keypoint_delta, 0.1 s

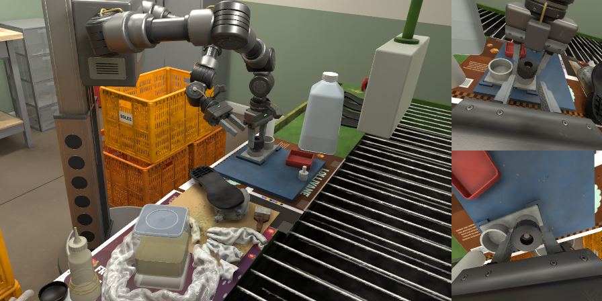R 137 562 1175, 0 100 0, -64 0 -77, 53. L 73 539 1217, 76 42 -49, -54 0 -84, 48. Base. Camera 1438, 2 46 89, 100 -5 0

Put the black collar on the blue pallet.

R500500500494500493507500507 L500500500500499500500500500 B500500500
